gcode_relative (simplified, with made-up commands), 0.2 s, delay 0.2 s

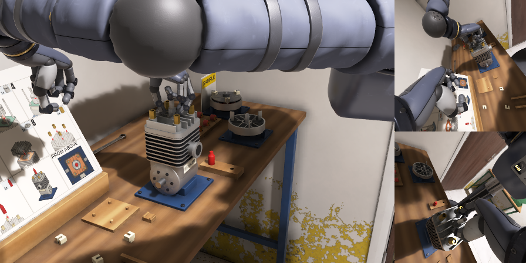R 469 -24 1017, 0 0 -100, -92 -40 0, 23, tips 15 27 125, 23 66 125, 6 65 125, -10 41 66, -22 39 60. L 599 210 1093, 0 0 -100, -2 100 0, 12, tips 17 -28 106, 17 -67 108, 7 -43 74, -10 -40 66, -22 -39 59. Base. Camera 176 841 1380, 24 -88 -42, -97 -25 -1

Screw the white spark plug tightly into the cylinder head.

T1 G91 G1 X0.0 Y0.0 Z0.0 A0.1 B0.2 C0.1 S12.9
T1 M100 (thumb) -0.2 5.9 0.0
T1 M100 (index) 0.0 -5.6 0.0
T1 M100 (middle) 0.0 -4.2 -0.1
T2 G91 G1 X0.0 Y0.0 Z0.0 A0.0 B0.0 C0.0 S12.7
